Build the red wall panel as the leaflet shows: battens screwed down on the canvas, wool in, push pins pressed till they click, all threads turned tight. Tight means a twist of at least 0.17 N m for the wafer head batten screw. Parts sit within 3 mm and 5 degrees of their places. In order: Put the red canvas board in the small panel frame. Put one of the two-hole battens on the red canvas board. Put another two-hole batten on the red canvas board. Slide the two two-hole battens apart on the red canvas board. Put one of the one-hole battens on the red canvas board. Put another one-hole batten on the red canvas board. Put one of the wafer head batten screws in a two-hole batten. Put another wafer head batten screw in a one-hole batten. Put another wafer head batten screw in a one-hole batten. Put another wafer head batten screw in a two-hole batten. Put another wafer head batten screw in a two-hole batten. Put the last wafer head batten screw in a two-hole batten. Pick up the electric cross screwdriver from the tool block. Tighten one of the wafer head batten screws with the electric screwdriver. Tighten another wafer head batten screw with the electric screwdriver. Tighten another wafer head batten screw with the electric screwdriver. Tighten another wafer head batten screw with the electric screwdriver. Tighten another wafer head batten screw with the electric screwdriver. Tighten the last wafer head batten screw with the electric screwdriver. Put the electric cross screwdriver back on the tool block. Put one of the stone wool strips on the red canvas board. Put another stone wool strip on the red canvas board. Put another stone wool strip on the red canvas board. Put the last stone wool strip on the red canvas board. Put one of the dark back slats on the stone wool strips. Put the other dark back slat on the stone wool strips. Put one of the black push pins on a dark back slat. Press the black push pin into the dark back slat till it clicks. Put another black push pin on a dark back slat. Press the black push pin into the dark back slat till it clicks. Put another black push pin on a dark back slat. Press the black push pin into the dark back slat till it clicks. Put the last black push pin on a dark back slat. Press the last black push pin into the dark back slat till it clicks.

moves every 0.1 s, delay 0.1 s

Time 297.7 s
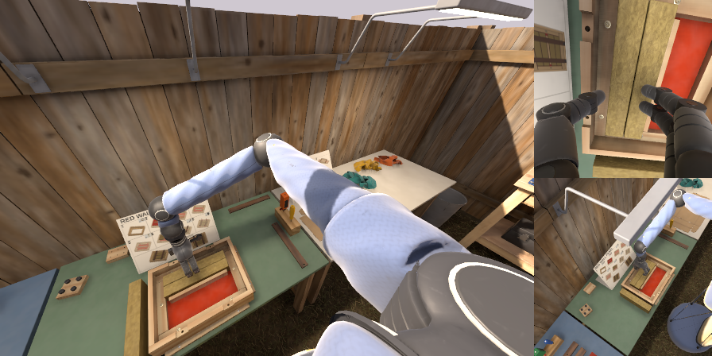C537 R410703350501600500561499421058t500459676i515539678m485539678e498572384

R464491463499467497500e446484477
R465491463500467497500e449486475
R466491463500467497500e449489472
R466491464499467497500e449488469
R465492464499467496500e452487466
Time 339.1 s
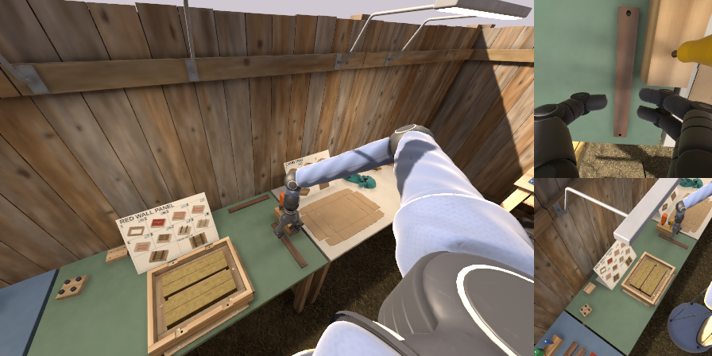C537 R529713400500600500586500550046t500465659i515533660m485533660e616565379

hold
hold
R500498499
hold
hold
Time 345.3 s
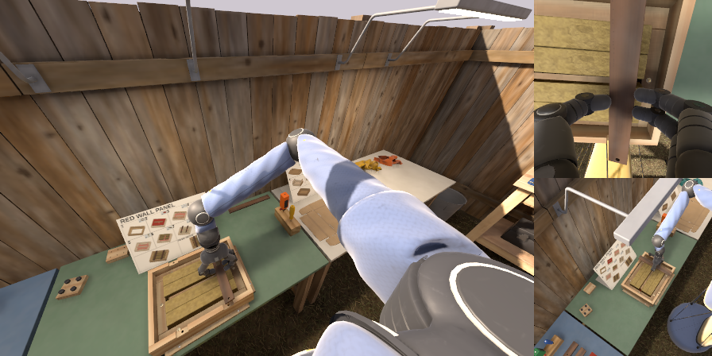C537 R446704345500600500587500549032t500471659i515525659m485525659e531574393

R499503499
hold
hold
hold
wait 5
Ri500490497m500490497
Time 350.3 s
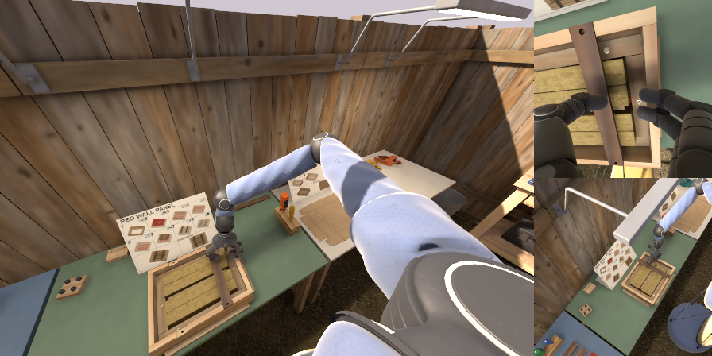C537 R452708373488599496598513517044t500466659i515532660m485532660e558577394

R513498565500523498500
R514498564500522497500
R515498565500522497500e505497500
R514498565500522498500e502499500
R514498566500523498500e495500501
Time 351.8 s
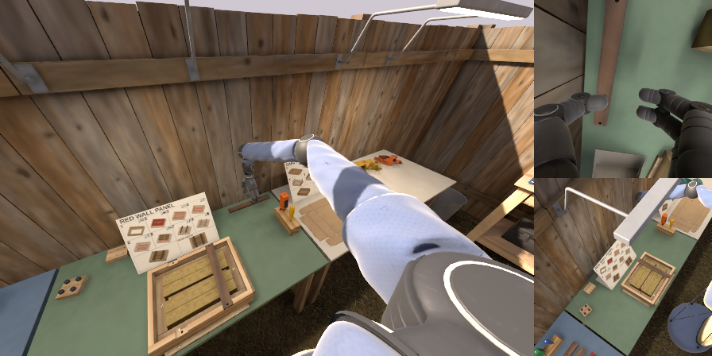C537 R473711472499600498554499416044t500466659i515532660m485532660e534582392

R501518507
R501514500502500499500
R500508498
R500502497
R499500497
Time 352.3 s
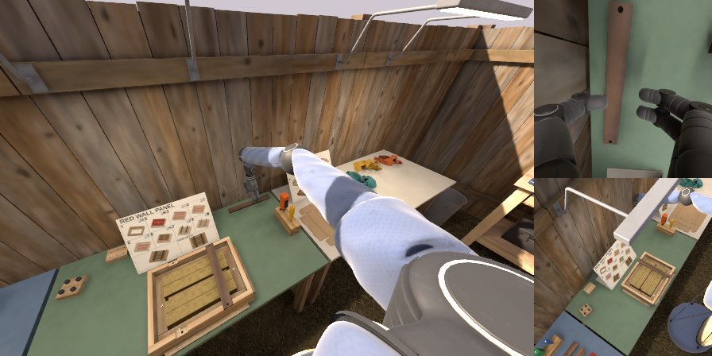C537 R474718475500600500552500415044t500466659i515532660m485532660e529587390

hold
hold
hold
hold
R501498497
R501497496
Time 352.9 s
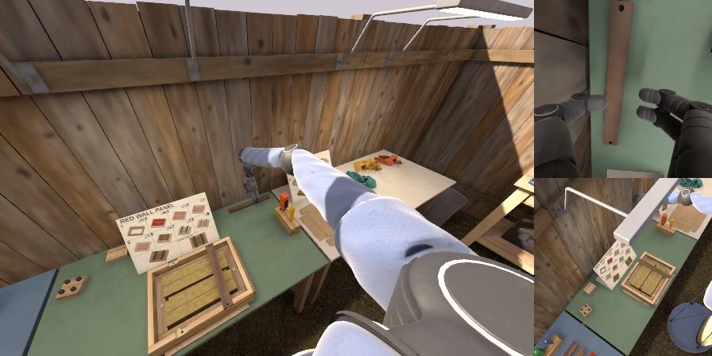C537 R474718475500600500552500415044t500466659i515532660m485532660e529587390

R501497496
hold
hold
hold
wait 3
R497501501500502500500t500499500i500501500m500501500
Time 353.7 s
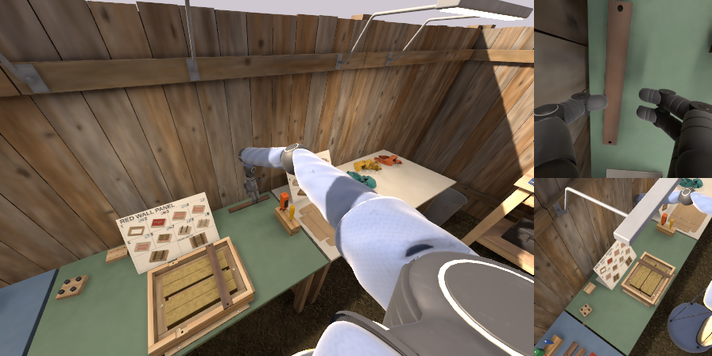C537 R474718475500600500552500415044t500466659i515532660m485532660e530587390

R494505505500503500500
R492512505500503500500
R494518504500502500500e435536472
R495517502e440537471
R496514500e460533476
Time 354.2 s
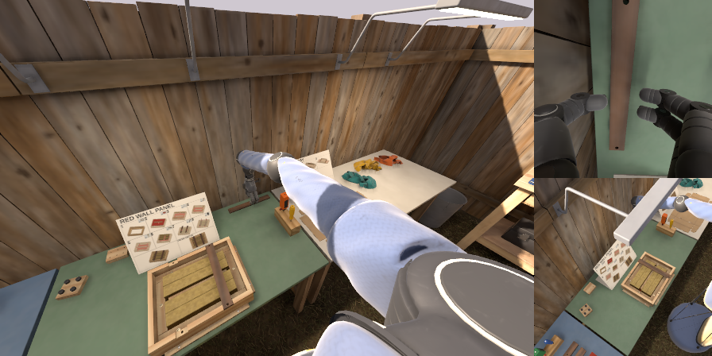C537 R471725478500600499549499413046t500465659i515533660m485533660e506598381

R499512497e483523485
R501513495e497514493
R502508496e503506499
R502505495e505503501
R501501495
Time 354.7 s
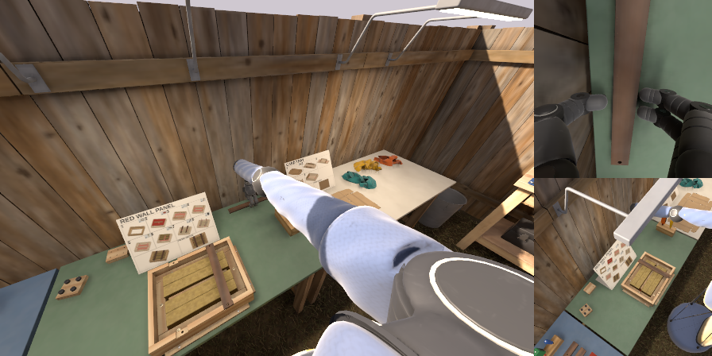C537 R470732479500600499549499413046t500465659i515533660m485533660e503603378

hold
hold
hold
hold
hold
R502497494
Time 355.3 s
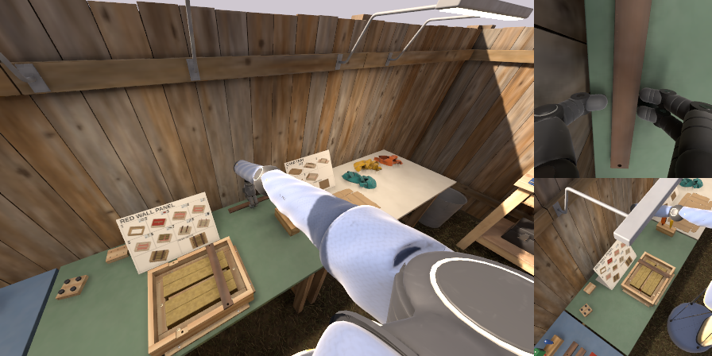C537 R470733479500600499549499413046t500465659i515533660m485533660e504603378

R503496493
hold
hold
hold
hold
hold
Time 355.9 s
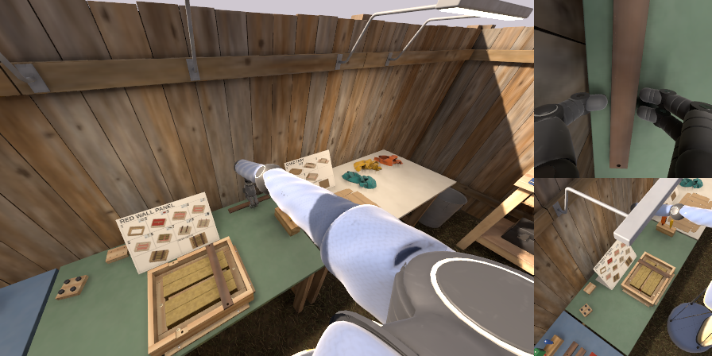C537 R471732479500600500549500413046t500465659i515533660m485533660e505602379

R502498495
hold
hold
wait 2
R502497495
R501498494
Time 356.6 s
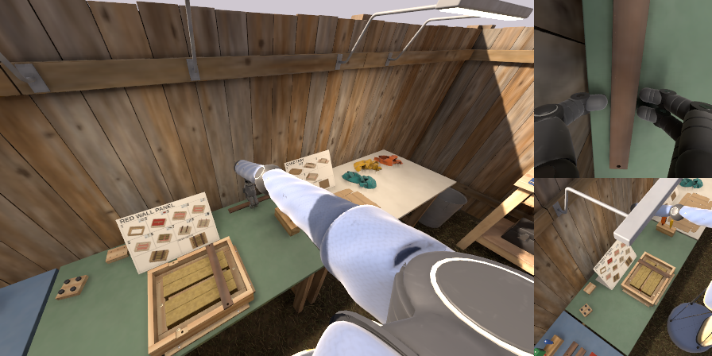C537 R471733479500600499549499413046t500465659i515533660m485533660e505602379

R501498494
hold
hold
R502497495e500503499
R502498495e502502500
hold
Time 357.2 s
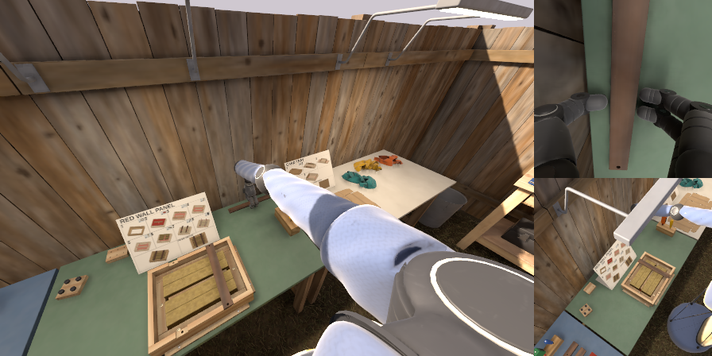C537 R471733479500600500549500413046t500465659i515533660m485533660e506601380

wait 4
R501498494
hold
R501497495
hold
hold
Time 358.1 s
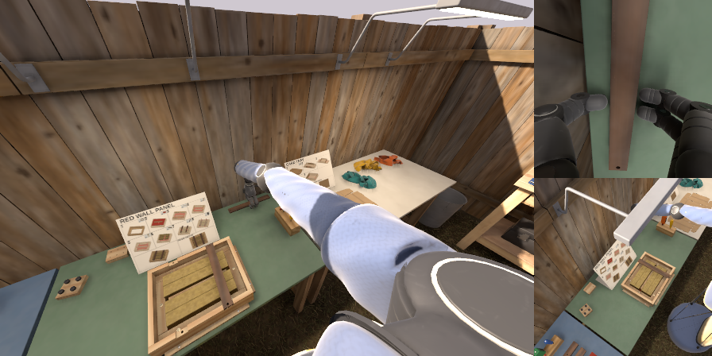C537 R471733479500600499549499413046t500465659i515533660m485533660e506601380

R501498495
R501499495
hold
hold
hold
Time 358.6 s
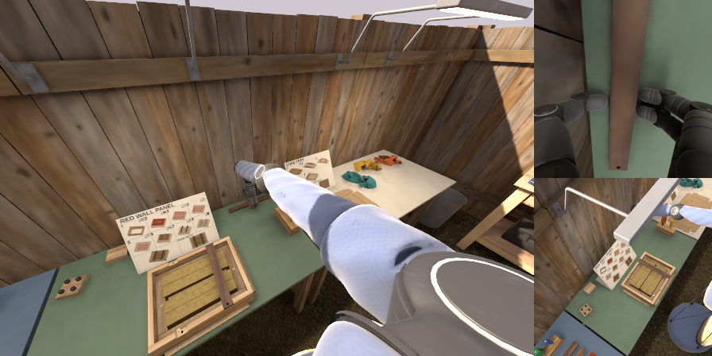C537 R470733479500600499549499413045t500465659i515533660m485533660e505602380

Rt500503500i500495500m500495500
hold
Rt500504500
Rt500505500i500496500m500496500
Rt500505500i500496500m500496500
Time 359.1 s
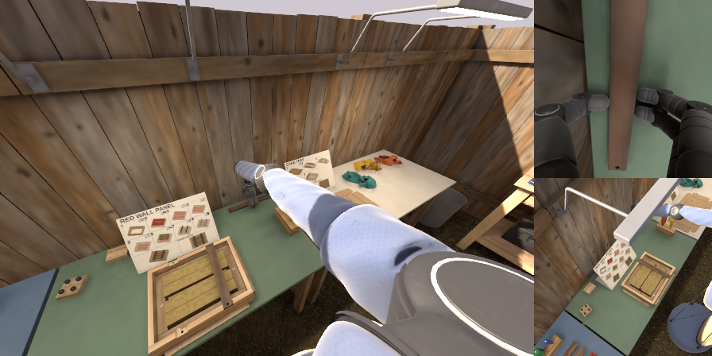C537 R470733479500600500549500413036t500469659i515528660m485528660e505602380

Rt500499500i500500501m500500501
Rt500504498i500496499m500496499
Rt500510496i500492497m500492497
Rt500514493i500489495m500489495
Rt500513494i500490496
Rt500514494i500488496m500488496
Rt500514495
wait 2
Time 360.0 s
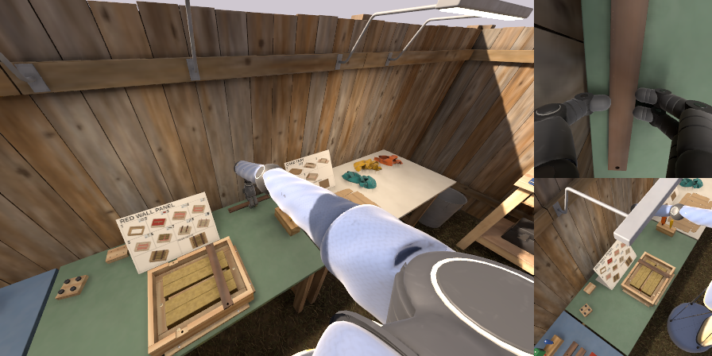C537 R470733479500600500549500413033t500471658i515527659m485526659e505602380

R503489495
R503478495
R503463496
R503452493
R501448485499498500500e535460516
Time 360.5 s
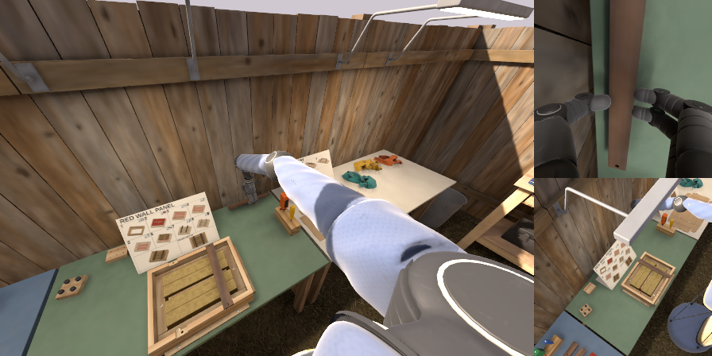C537 R470721478500600501549501413032t500470660i515525659m485525659e519585388

R496451473499495500500t500515492i500491496m500491496e538466514
R491468456499491500500e540481510
R485483442499488500500
R483494435498486500500
R481497432498485500500
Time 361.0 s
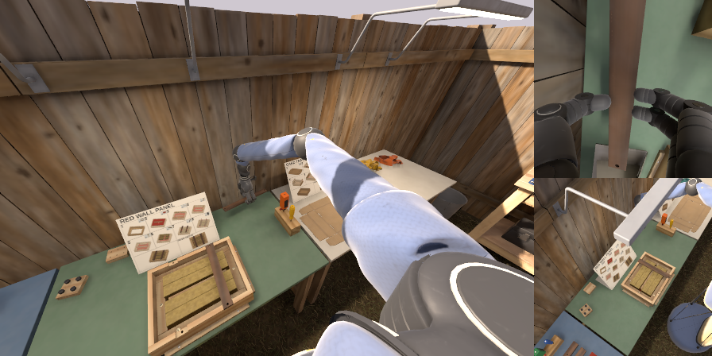C537 R465706455500600501563501423032t500470660i515525659m485525659e543571394

R481498430498484499500
R480498429499483500500
R479498431499483500500
R478498431498483500500
R475498431498482500500
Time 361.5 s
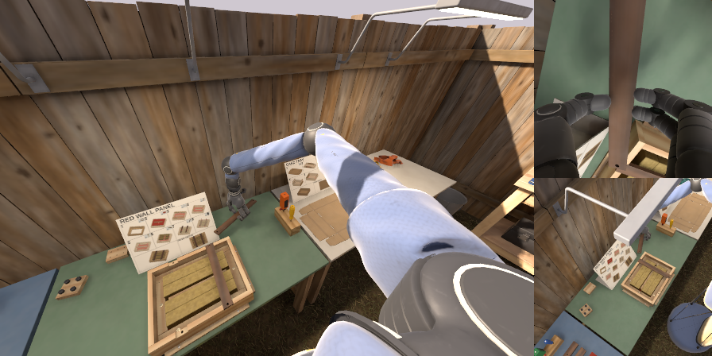C537 R455705419499600501584501445032t500470660i515525659m485525659e548568395

R474498432499482499500e482498499
R473499432499482499500e475498499
R472498434499482500500e473501498
R471498434499481500500e469504497
R471496435499481500500e464502496
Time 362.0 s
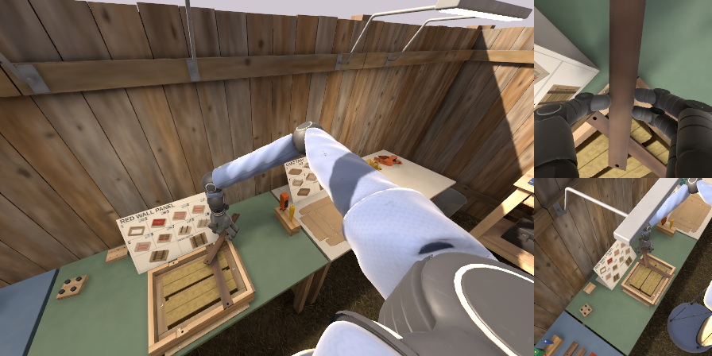C537 R441705385499600501597501476032t500470660i515525659m485525659e536568394

R470498434499480500500e461501495
R468496437499480500500e459501493
R465496437499479500500
R464497439500479500500
R463497441500479500500
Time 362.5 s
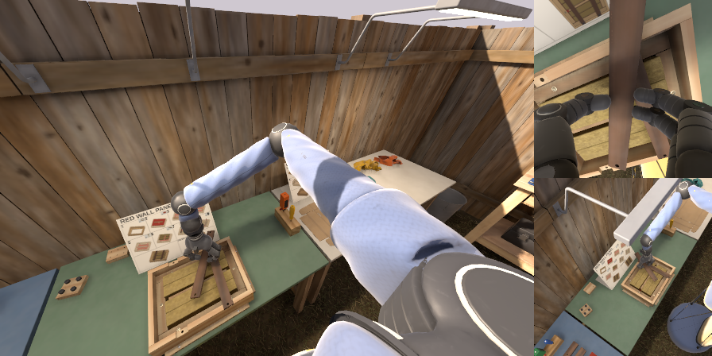C537 R424704352499600500599501513032t500470660i515525659m485525659e513568390

R461497444499479500500t500515491i500491497m500491497
R464497451499481500500
R469497459500484500500e458500482
R476498468500487500500e467498485
R483500477500491500500
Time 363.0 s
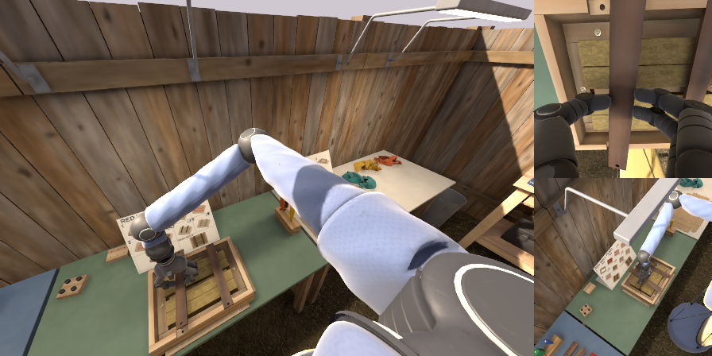C537 R408703329500600500590500544032t500471659i515525659m485525660e489568380

R491503487500495501500
R497504495
R500503498
hold
hold
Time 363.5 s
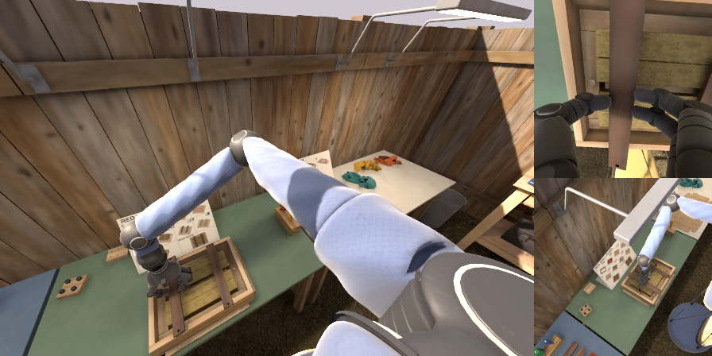C537 R405705325499600500588501548032t500471659i515525659m485525660e486569379

hold
R499499499
hold
R499499501
R499500502
R498500502
hold
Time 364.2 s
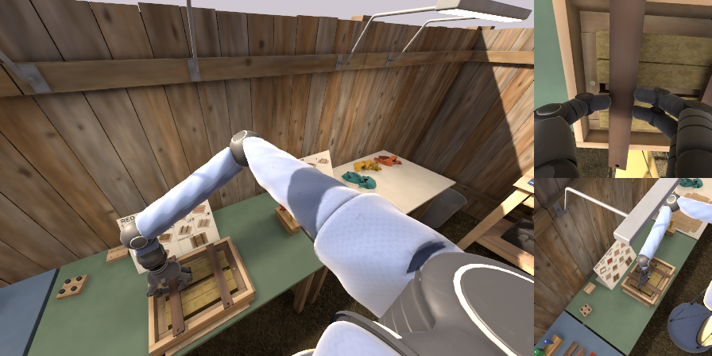C537 R405705326499600500588501548032t500471659i515525660m485525660e486569379

hold
hold
hold
hold
R500499499
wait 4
Rt500516490i500491497
R500499498
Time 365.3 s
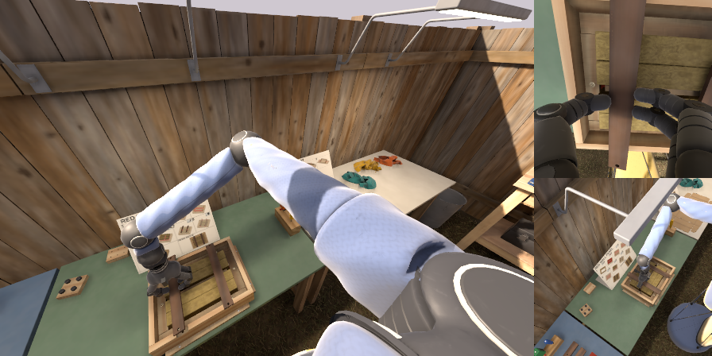C537 R405705327499600500588501548032t500471659i515525660m485525660e486569379

hold
hold
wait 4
R499505501500500499500
R498511503501499498500
R498514502501499498500
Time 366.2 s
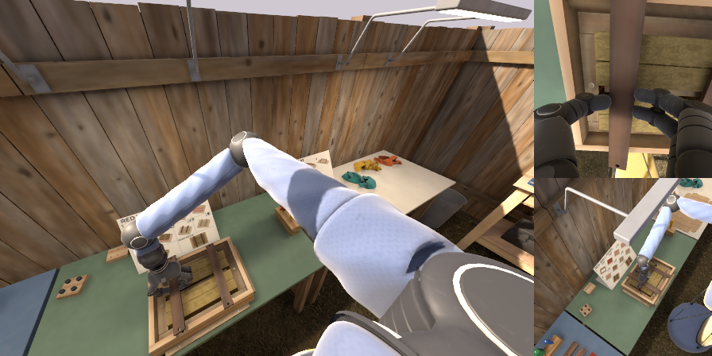C537 R405708327501600500587500549032t500471659i515525660m485525660e485571378

R498512501
R500509499500500501500
R500507498499500502500
R500505499498500504500
R500504499497500506500
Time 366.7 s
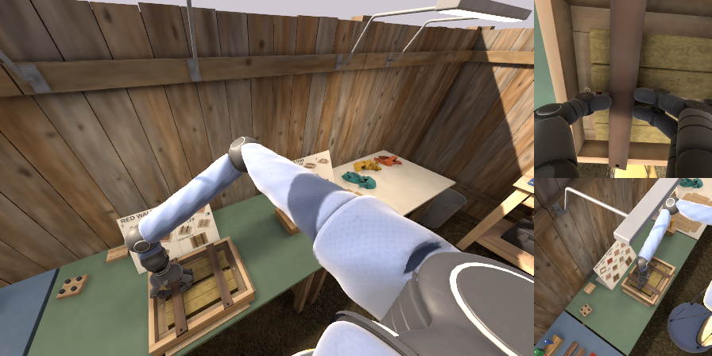C537 R404713328499600499587502549032t500471659i515526660m485525660e486575378

R501502499497500506500
R501501499497500505500
R500500499498500504500
R500500499499500503500
hold
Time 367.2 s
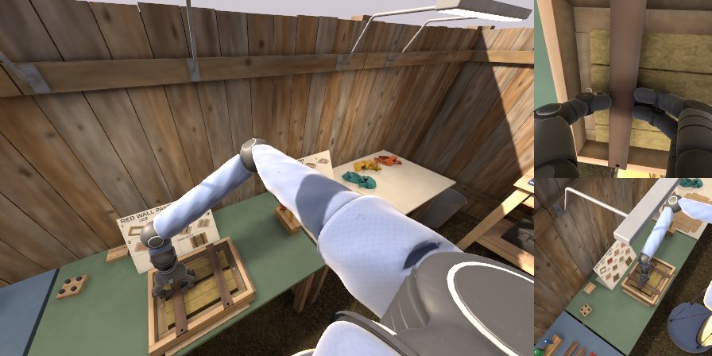C537 R404714328490599494587511549032t500471659i515526660m485526660e494578382

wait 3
Rt500508496i500495499m500495499
Rt500499500i500499500m500499500
R499499499t500498500i500501500m500501500
Rt500497500i500503500m500503500
Rt500496500i500504500m500504500
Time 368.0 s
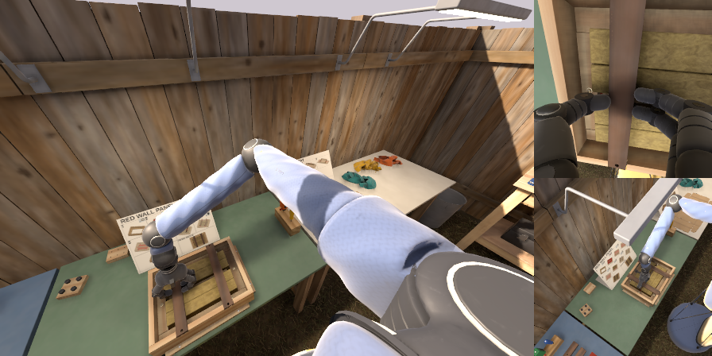C537 R404714328490599494587512549034t500469659i515526660m485526660e494578382

Rt500495500i500506500m500506500
Rt500497500
Rt500499500
R500495499
R500487499
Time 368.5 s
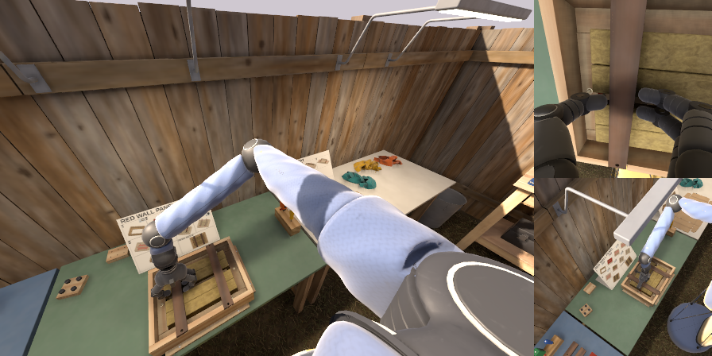C537 R404714328490599494587512549045t500465659i515533660m485532660e495577382

R500476498500500499500t500501500
R499466498501500497500
R499461499503501495500
R498463498503500494500
R498469498503500495500e483472494
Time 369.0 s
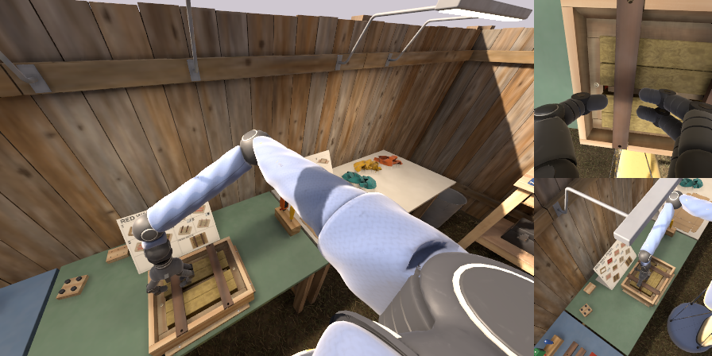C537 R404700328494600497587507548044t500466659i515533660m485533660e491566382

R499477499502500496500e487479495
R500483499502500496500e490488497
R500488498e494493497
R499494498
R499497499
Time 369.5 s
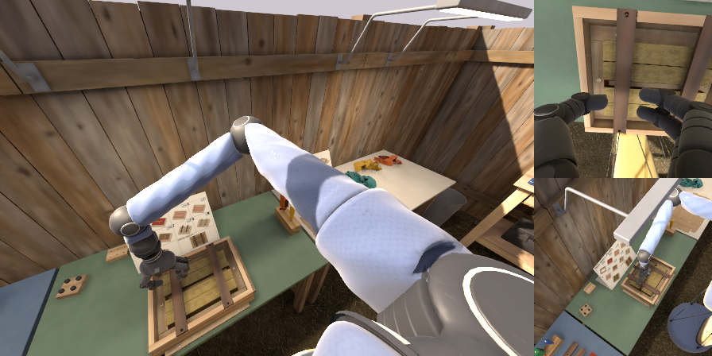C537 R404690328500600500587501549044t500466659i515533660m485533660e487558380

hold
hold
hold
B500502500
B500507500
B500515500
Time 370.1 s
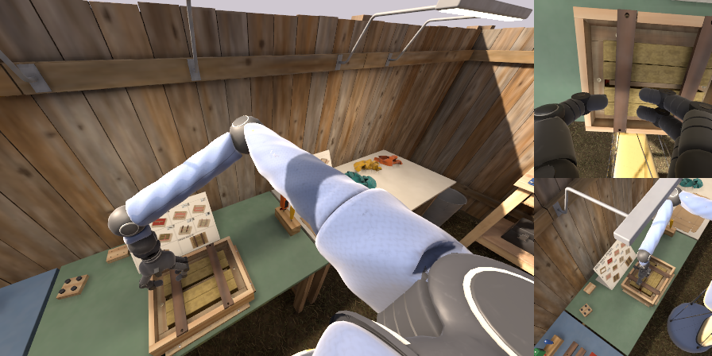C537 R404690328500600500587501549044t500466659i515533660m485533660e486558380

B500524500
B500533501
B500541501
B500548501
B500554501
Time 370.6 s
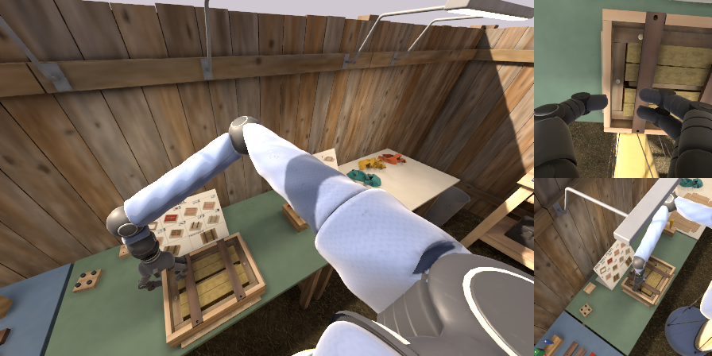C537 R404690327500600500587500549044t500466659i515533660m485533660e486558379

B499560501
B499564502
B500568502
B500570502
B500572501
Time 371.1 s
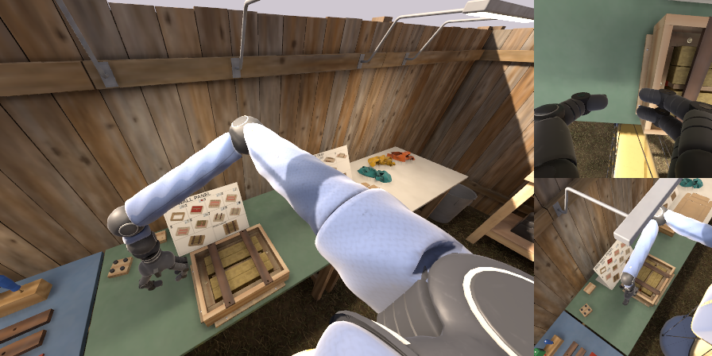C537 R404690328500600500587500549044t500466659i515533660m485533660e486558380

B500572501
B499573502
B499570502
B500569502
B500563502
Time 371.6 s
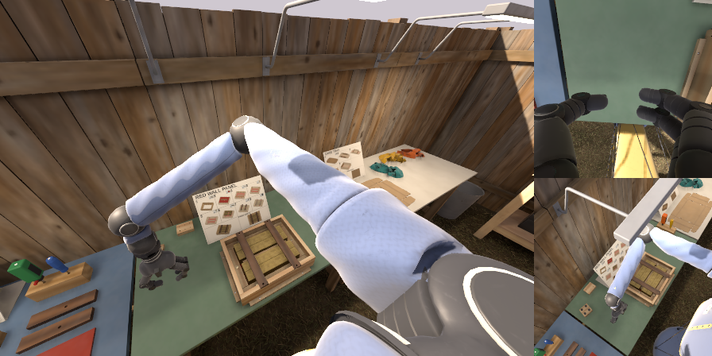C537 R405690328500600500587500549044t500466659i515533660m485533660e487558380

B500559501
B500554501
B500548501
B499540501
B500532501
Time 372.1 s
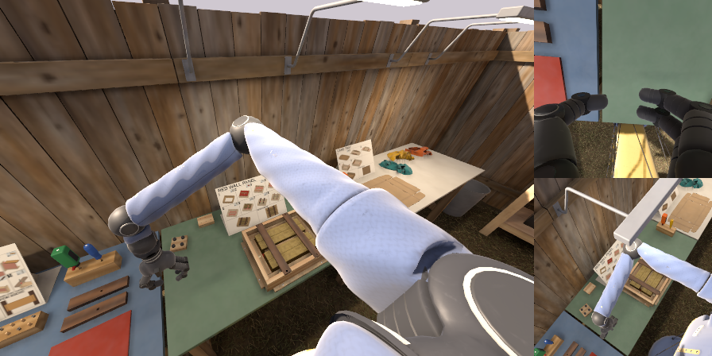C537 R405690328500600500587500549044t500466659i515533660m485533660e488558380

B500524501
B500516500
hold
hold
hold
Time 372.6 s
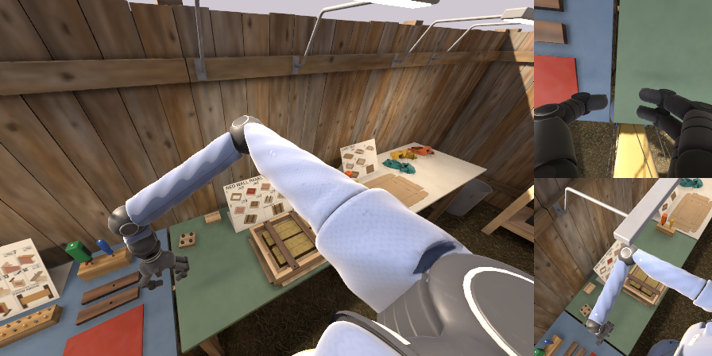C537 R405690328500600500587500549044t500466659i515533660m485533660e488558380

hold
hold
hold
R497503507500499500500t500505500i500496500m500496500
R496507519500497500500t500507500i500495500m500495500
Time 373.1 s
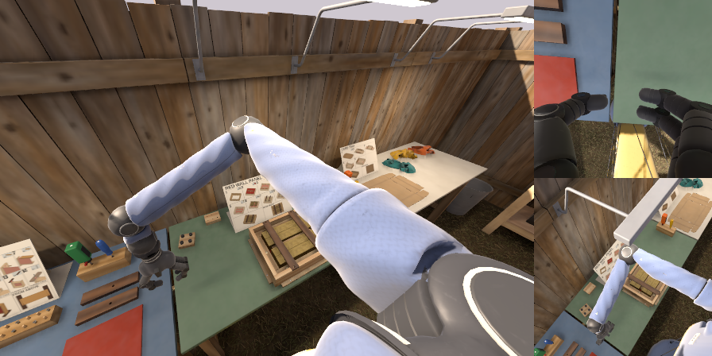C537 R404690329500600500587500549043t500467659i515532660m485532660e487558380

R494512533500494500500i500495500m500495500
R492517544500492500500i500495500m500495500
R490521554501491500500t500502500i500495500m500495500
R488522558501490500500t500502499i500495500m500495500
R488523560501490500500t500503499i500497500m500497500
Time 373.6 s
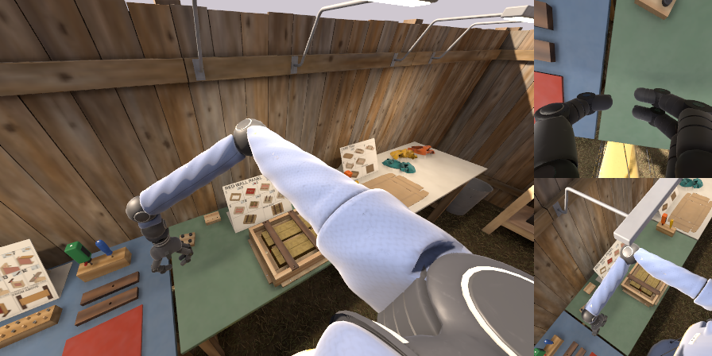C537 R399700354501600500579500561028t500473659i515524660m485524660e489561381

R488523560501490501500t500500499i500498499m500498499
R488522559501490501500t500505498i500495498m500495498
R489520556501491501500t500500499i500499500m500499500
R490518549501492501500t500504498i500496499m500496499
R492515540501493501500t500499501i500502501m500502501
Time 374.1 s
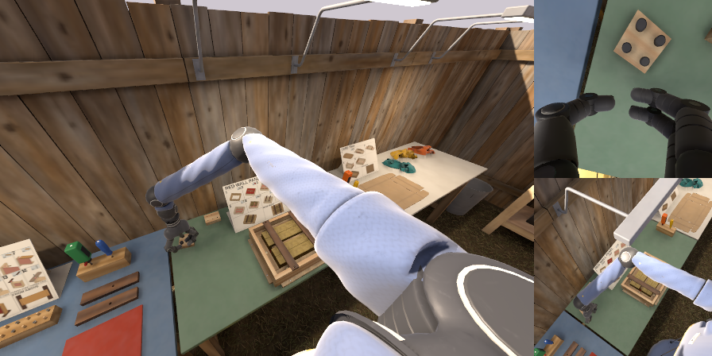C537 R393713386501600499567501575020t500477657i515520659m485520659e485568378

R493510529502494501500
R495507521502496500500m500503501
R497504512501498500500
R498502506
hold
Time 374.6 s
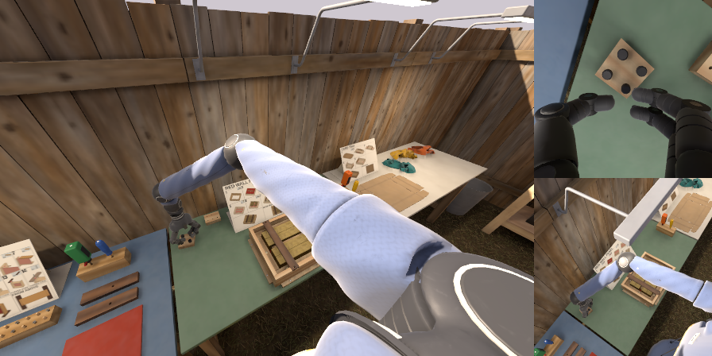C537 R391716395501600499563500578024t500476658i515522660m485522660e482571376

R500499500
hold
hold
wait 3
R499498498
hold
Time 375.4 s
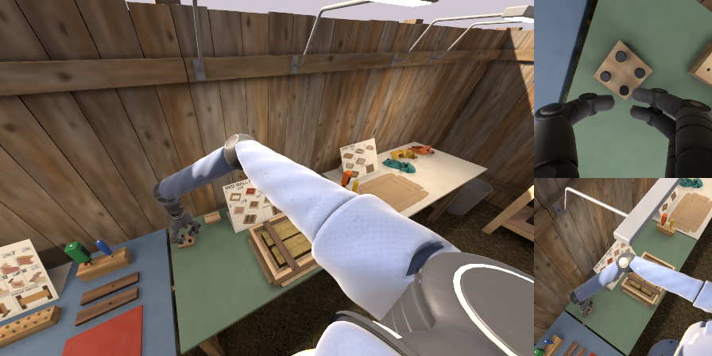C537 R391716395500600500563500578024t500476658i515522660m485522660e482571376

hold
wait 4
R499506498
R499514499500502500500
R499519499500503500500
R499519500501503500500
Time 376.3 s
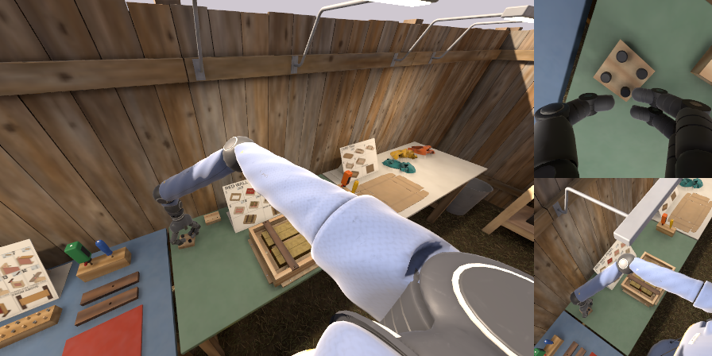C537 R391720395500600500564500577024t500476658i515522660m485522660e480575375

R499517498501502500500
R499511498
R499507499
R500505499
hold
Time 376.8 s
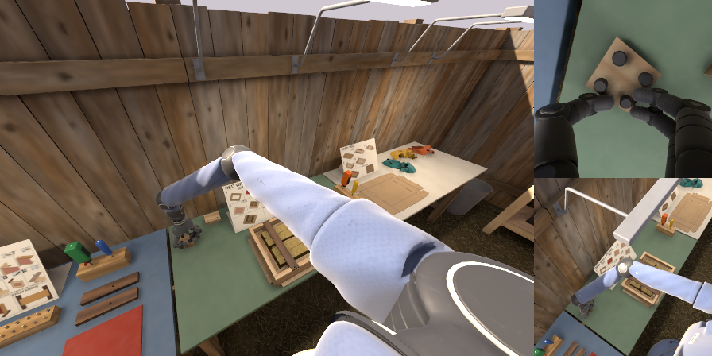C537 R390728395501600500566500575024t500476658i515522660m485522660e478580372

hold
Rt500505500i500496500m500496500
Rt500506500i500495500m500495500
hold
Rt500503500i500495500m500495500
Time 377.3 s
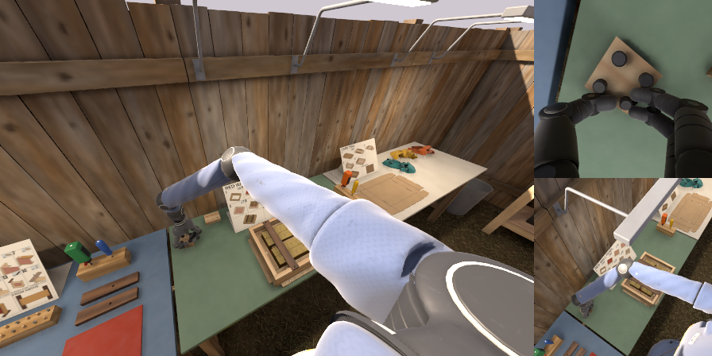C537 R390728395500600500566500575014t500481658i515518660m485518660e478580373

Rt500502500i500495500m500495500
Rt500502500
Rt500498500i500495500m500495500
Rt500499500i500499500m500499500
Rt500502499i500499499m500499499
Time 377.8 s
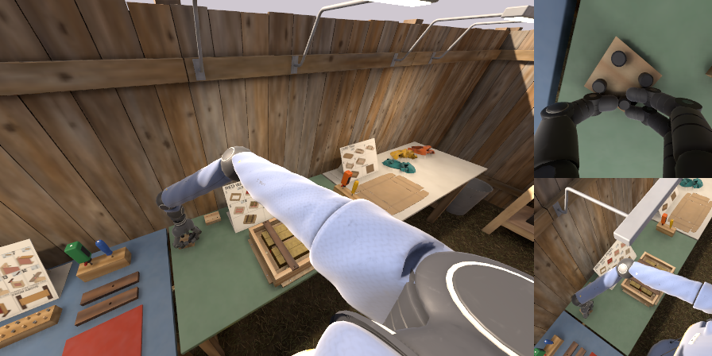C537 R390728395500600500566499575010t500481658i515513660m485513660e478580373

Rt500506497i500499498m500499498
Ri500498498m500498498
Rt500505498i500496499m500496499
Rm500496499
hold
